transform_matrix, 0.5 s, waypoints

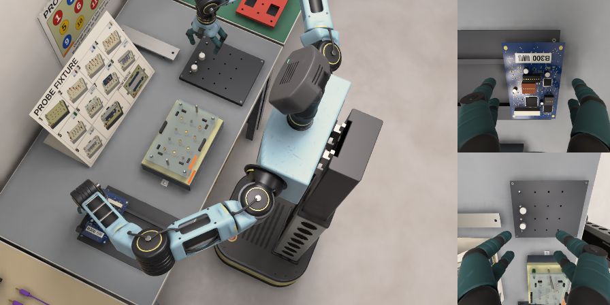R 443 -261 178, 0 0 -100, -100 1 0, 67, tips 18 -41 131, 19 41 131, -19 41 131, -19 -41 131. L 509 374 30, 0 0 -100, 100 -2 0, 112, tips 19 66 131, 19 -66 131, -19 -66 131, -19 66 131. Base. Camera 27 611 1672, 12 -34 -93, -91 -42 4
right matrix: -0.006 -1.000 -0.002 0.443 -1.000 0.006 0.001 -0.261 -0.001 0.002 -1.000 0.178; gripper: 0.067; thumb: 0.018 -0.041 0.131; index: 0.019 0.041 0.131; middle: -0.019 0.041 0.131; ring: -0.019 -0.041 0.131
left matrix: 0.021 1.000 0.000 0.509 1.000 -0.021 0.000 0.374 0.000 0.000 -1.000 0.030; gripper: 0.112; thumb: 0.019 0.066 0.131; index: 0.019 -0.066 0.131; middle: -0.019 -0.066 0.131; ring: -0.019 0.066 0.131
base: 0.000 0.000 0.000

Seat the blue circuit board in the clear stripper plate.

right thumb: 0.018 -0.042 0.131; index: 0.019 0.042 0.131
left matrix: 0.014 1.000 -0.001 0.510 1.000 -0.014 0.000 0.369 0.000 -0.001 -1.000 0.002; ring: -0.019 0.067 0.130
